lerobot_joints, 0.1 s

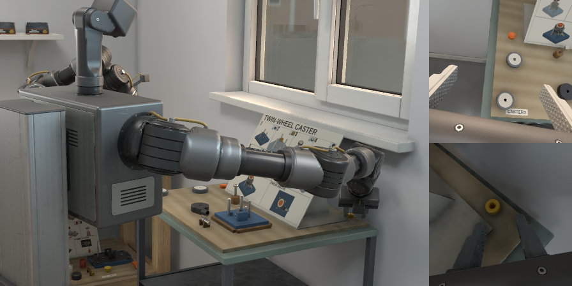R joints 76 30 -75 49 -48 5 -116, 789 -267 41, 54 44 -72, 63 -78 0, 41. L joints 85 68 -53 125 -83 -7 -56, 531 365 242, 62 -24 -74, -36 -93 0, 110. Torso joints 751. Base. Camera -767 -1285 631, 68 71 -21, 73 -69 2
{"right_j1.pos": 76.3, "right_j2.pos": 30.5, "right_j3.pos": -75.1, "right_j4.pos": 49.2, "right_j5.pos": -47.9, "right_j6.pos": 4.6, "right_j7.pos": -115.6, "right_grip.pos": 37, "left_j1.pos": 85.1, "left_j2.pos": 68.0, "left_j3.pos": -52.7, "left_j4.pos": 124.8, "left_j5.pos": -83.4, "left_j6.pos": -6.9, "left_j7.pos": -56.2, "left_grip.pos": 100, "t1.pos": 751.1, "forward.pos": 0.0, "left.pos": 0.0, "turn_left.pos": 0.0}

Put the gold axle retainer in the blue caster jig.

{"right_j1.pos": 76.8, "right_j2.pos": 26.7, "right_j3.pos": -76.1, "right_j4.pos": 44.5, "right_j5.pos": -47.0, "right_j6.pos": 5.2, "right_j7.pos": -116.1, "right_grip.pos": 37, "left_j1.pos": 85.2, "left_j2.pos": 67.9, "left_j3.pos": -52.7, "left_j4.pos": 124.9, "left_j5.pos": -83.5, "left_j6.pos": -6.9, "left_j7.pos": -56.1, "left_grip.pos": 100, "t1.pos": 751.0, "forward.pos": 0.0, "left.pos": 0.0, "turn_left.pos": 0.0}
